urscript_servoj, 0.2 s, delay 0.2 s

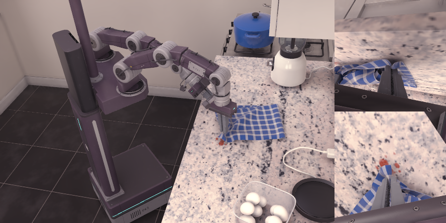R joints 66 53 52 0 71 -85, 271 -663 51, 3 -6 -100, -32 94 -6, 6. L joints -66 73 39 0 16 -1, 363 -487 27, 32 -72 -61, 91 41 0, 2. Torso joints 642. Camera -449 -1647 1139, 33 71 -62, 87 -49 -10
servoj([1.1545, 0.9227, 0.9051, 0.0040, 1.2455, -1.4837]) # right
rq_move(241) # right
servoj([-1.1467, 1.2775, 0.6734, 0.0085, 0.2727, -0.0100]) # left
rq_move(250) # left
set_torso([0.642])

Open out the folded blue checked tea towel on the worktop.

servoj([1.1752, 0.9858, 0.8363, 0.0374, 1.2875, -1.2392]) # right
rq_move(245) # right
servoj([-1.1458, 1.2749, 0.6797, 0.0116, 0.2693, -0.0138]) # left
rq_move(254) # left
